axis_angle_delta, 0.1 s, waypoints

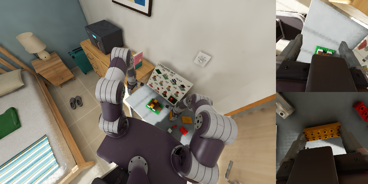R 420 -149 41, -1 0 -100, -97 -25 1, 89. L 422 284 203, 1 0 -100, 100 -9 1, 94. Base. Camera 6 30 940, 48 23 -85, 43 -90 0

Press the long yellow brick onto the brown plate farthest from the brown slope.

right position: 1.5 8.8 4.8; rotation: -0.03 0.00 -1.00 9.7; gripper: 7.8
left position: 0.0 0.1 0.0
base: -0.1 0.0 0.0
